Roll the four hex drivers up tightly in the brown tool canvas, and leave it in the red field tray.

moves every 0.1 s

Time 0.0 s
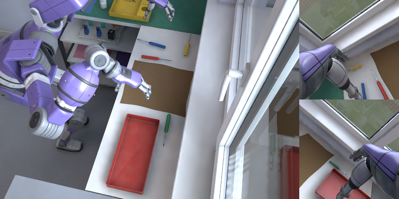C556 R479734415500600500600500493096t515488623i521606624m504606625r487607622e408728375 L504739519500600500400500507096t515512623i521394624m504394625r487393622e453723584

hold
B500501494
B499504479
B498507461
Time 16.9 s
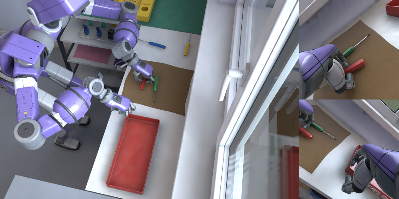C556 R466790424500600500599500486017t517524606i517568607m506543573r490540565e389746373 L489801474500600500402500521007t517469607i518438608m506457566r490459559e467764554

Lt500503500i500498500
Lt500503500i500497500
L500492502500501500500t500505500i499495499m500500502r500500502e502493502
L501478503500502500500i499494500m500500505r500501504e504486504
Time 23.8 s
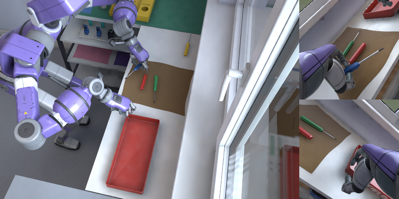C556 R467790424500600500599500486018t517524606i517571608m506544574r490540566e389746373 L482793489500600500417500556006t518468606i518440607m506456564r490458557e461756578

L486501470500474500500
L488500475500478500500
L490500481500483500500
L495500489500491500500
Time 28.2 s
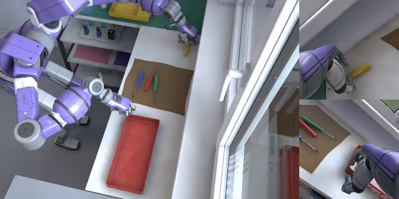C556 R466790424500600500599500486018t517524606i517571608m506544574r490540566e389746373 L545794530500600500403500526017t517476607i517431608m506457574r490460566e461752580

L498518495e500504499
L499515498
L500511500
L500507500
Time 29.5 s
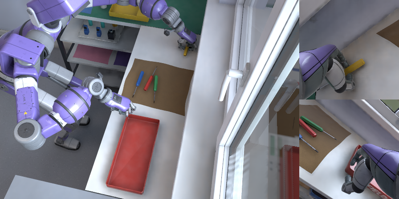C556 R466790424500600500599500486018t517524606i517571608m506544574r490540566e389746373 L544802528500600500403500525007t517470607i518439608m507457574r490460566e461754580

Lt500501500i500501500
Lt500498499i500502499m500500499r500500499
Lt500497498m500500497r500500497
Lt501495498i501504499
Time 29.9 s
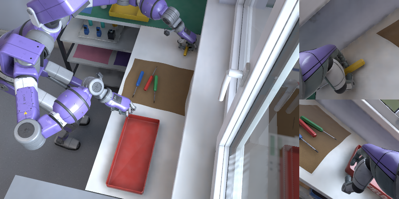C556 R466790424500600500599500486018t517524606i517571608m506544574r490540566e389746373 L544802528500600500403500525006t517469606i518440607m507457572r490460564e461754580

Lm500500497r500500497
Lt500497499m500500497r500500497
Lm500500497
Lm500500497r500500497
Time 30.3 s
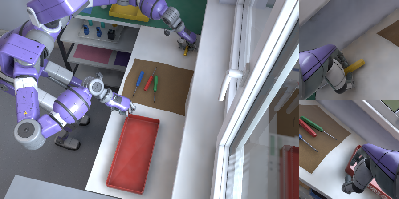C556 R466790424500600500599500486018t517524606i517571608m506544574r490540566e389746373 L544802528500600500403500525005t518468606i519440608m507457568r490460560e461754580

L499499500
L499489500m500500497r500499498
L498479499
L488476492
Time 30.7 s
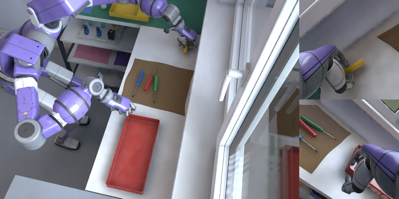C556 R467790424500600500599500486018t517524606i517571608m506544574r490540566e389746373 L543796528500600500403500525005t518468606i519440608m507457565r490459558e461753580

L476480483i500505498m500499499r500498499
L466489477
L461497474
L459501473e498501503
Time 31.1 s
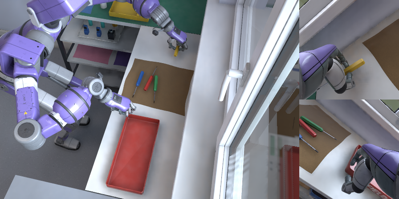C556 R467790424500600500599500486018t517524606i517571608m506544574r490540566e389746373 L528793518501600500403501525005t518468607i518440608m507456564r490457557e459752584

L458501472
L458500472
L459501472500499501500
L459501472
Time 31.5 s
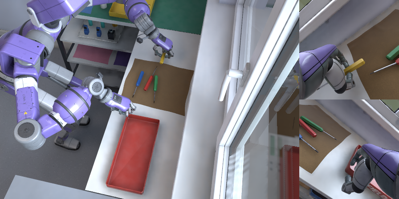C556 R467790424500600500599500486018t517524606i517571608m506544574r490540566e389746373 L510793505501600500403501524005t518468607i518440608m507456564r490457557e459754583

L459501472e506503487
L459501473e508501483
L459501473
L458501472
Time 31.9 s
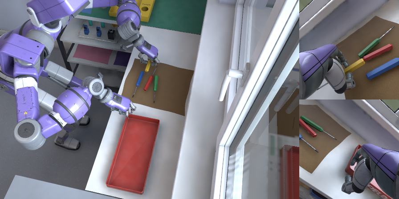C556 R467790424500600500599500486018t517524606i517571608m506544574r490540566e389746373 L492793493500600500403501524005t518468607i518440608m507456564r490457557e462755576

L459501472
L460501473
L461500474
L467500478e507503469
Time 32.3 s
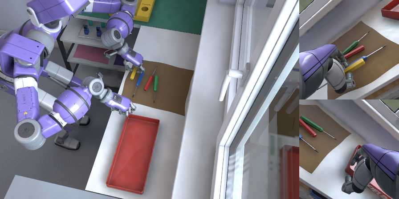C556 R467790424500600500599500486018t517524606i517571608m506544574r490540566e389746373 L475793482500600500403500524005t518468607i518440608m507456564r490457557e466759563

L475501483e506496475
L487500491e504495487
R500500500
hold
hold
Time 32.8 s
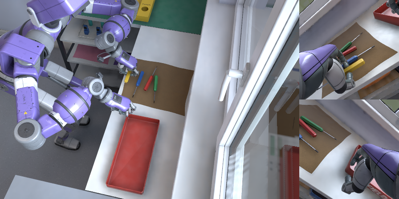C556 R467790424500600500599500486018t517524606i517571608m506544574r490540566e389746373 L471793478500600500403500524005t518468607i518440608m507456564r490457557e468758556

L501509500
R500500501500499500500 L502518500
R500500505499493500500 L505520499
R500501509499486500500 L509515498
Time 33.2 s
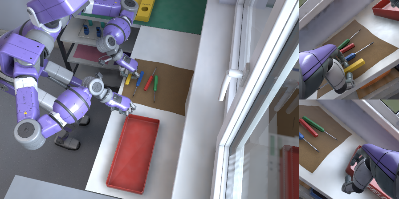C556 R467790425500600499600500490018t517524606i517571608m506544574r490540566e389746373 L472799478500600500403500524005t518468607i518440608m507456564r490457557e467761557

R500502512498481500500 L513508497
R500502515498477500500e501496500 L514503497t500498499i501503498
R500502516498476499500 L510501498t500499500i500501500
R500501516498476499500 L505500499t500501500i500499500
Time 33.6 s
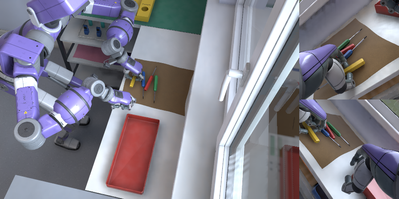C556 R467791431502600496597499522018t517524606i517571608m506544574r490540566e389745373 L477802477500600500403500524006t518468607i518440608m507456564r490457557e467762557

R499502516498476499500 Lt500502500i500499500
R499502516499476499500 Lt500502499i500498499
R499502515499476499500 Lt500503500i500498500
R500501515499476498500 L501498500t500504500i499496500
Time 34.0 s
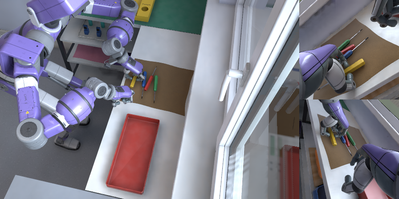C556 R466791438505600494583499556018t517524606i517571608m506544574r490540566e391746374 L477802477500600500403500524009t518471607i518437608m507456564r490457557e467762557

R500501516498476498500 L501487501500501500500t500502500
R500502515498476498500 L500476502500503500500t500501500i500497500e504484503
R499502515499476498500 L500479506501511499500t499504500i499495500m500501505r500502504
R499502515500476498500 L501488511502519499500m500500506r500502506
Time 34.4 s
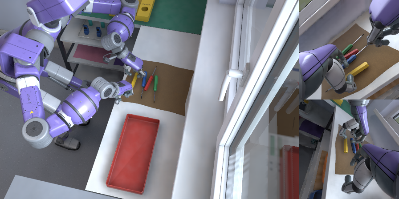C556 R466792444510599494561499579018t517524606i517571608m506544574r490540566e396747375 L477795478500600500404500528014t518473607i517434608m507456564r490457557e467757560

R500502515499476498500 L501495514502523499500m500500506r500502506
R500502515499477498500 L501499515502524499500m500500505r500501505
R499501512500481498500e513501505 L500500515501524498500m500500504
R500501508500486498500e509499503 L500500514501523498500
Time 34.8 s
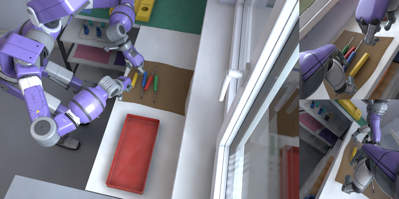C556 R466793451514599498527498596018t517524606i517571608m506544574r490540566e402749378 L478793485504600503422501563019t517477607i517430608m507456573r490460565e464754574

R500501505500492499500 L501499514501524498500
L502500515501524499500
R500500500 L501500515501523499500e487490526
L500500515500524498500e487488522
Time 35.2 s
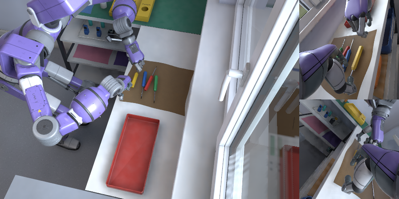C556 R466793453515599499520497598018t517524606i517571608m506544574r490540566e403749378 L478793491507600503449501586019t517477607i517430608m507456574r490460566e458751586

L501500514500524498500e487492521
L501501515500523498500
L501500515500523498500
L501500515500524498500
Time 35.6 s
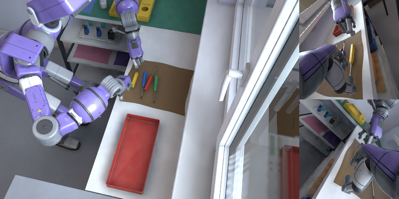C556 R466793452515599499521497598018t517524606i517571608m506544574r490540566e403749378 L478793497511599499482503598019t517477607i517430608m507456574r490460566e453748593

L501500515500524497500
L501501515500523497500
L501500512500520498500
L501500509500515499500
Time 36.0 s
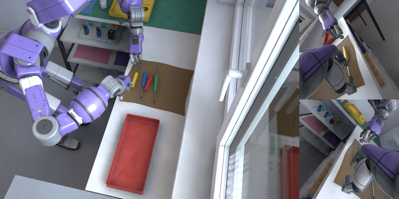C556 R466793452515599499521497598018t517524606i517571608m506544574r490540566e403749378 L479793503514599495515503599019t517477607i517430608m507456574r490460566e450748597

L500500505500508500500
hold
hold
R497511501 L498512500
